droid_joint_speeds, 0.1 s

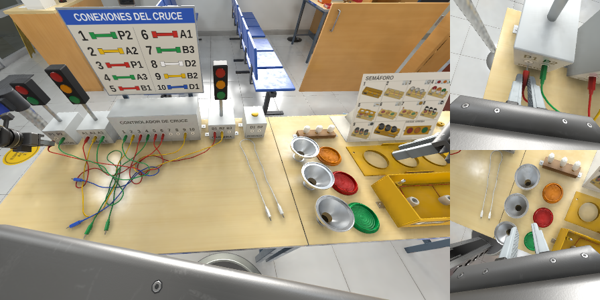R joints 143 71 -124 127 -69 18 -75, 441 -374 297, 30 30 -91, 71 -71 0, 26. L joints 80 76 -114 42 -27 27 -90, 474 847 62, 54 12 -84, 22 -98 0, 12. Torso joints 725. Base. Camera 124 12 615, 62 10 -78, 16 -99 0

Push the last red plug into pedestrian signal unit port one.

[0.00, 0.00, 0.00, 0.01, 0.00, 0.00, 0.01, 0.76, -0.06, -0.18, -0.02, -0.31, 0.02, 0.17, 0.03, 1.00, 0.000, 0.000, 0.000, 0.00]
